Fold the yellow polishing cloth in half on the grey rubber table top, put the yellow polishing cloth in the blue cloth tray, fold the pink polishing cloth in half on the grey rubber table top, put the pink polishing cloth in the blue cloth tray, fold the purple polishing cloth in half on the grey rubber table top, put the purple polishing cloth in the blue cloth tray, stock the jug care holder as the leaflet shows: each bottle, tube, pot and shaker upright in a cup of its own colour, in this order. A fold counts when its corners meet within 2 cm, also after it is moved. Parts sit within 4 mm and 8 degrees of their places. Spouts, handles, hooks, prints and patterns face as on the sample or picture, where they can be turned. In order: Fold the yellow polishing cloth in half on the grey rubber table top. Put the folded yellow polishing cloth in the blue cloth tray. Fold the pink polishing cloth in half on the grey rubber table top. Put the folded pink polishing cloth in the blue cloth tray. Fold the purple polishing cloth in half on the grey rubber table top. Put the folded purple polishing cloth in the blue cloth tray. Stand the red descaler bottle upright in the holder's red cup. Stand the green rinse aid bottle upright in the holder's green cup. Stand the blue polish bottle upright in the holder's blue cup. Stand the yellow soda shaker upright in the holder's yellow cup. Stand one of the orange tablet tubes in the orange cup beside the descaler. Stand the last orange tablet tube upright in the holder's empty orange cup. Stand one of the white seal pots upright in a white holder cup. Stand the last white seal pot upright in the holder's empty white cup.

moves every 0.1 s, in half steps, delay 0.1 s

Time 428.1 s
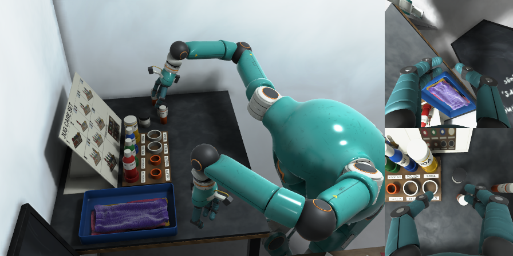C538 R464738608460591494488501599060t500461646i512538647m488538647e550708645 L507735448500600500445500417025t500521645i512480646m488479646e569687407

R519532534503500477500
R516530529503500480500
R512524521503500486500
R508516514502500490500
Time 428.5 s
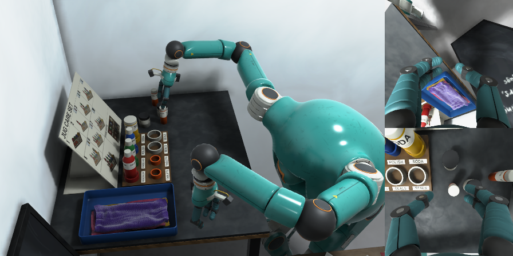C538 R468745616475597496488501599060t500461646i512538647m488538647e550706645 L507735448500600500445500417025t500521645i512480646m488479646e569687407

R504508507
hold
hold
hold
